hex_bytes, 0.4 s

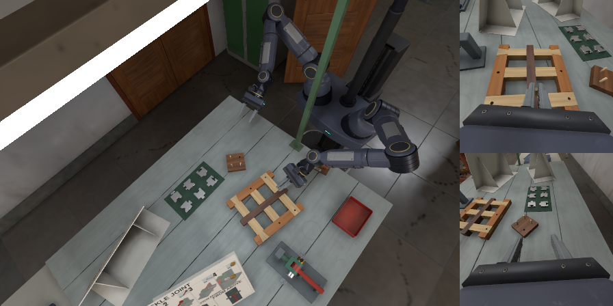R -9 1071 756, -50 57 -65, -79 0 61, 60. L 146 1141 388, -68 63 -38, -49 0 87, 6. Base. Camera 1251, -7 89 45, 100 8 0

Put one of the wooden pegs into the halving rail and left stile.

80080080080080080074C742396774A53804624FFF800800800
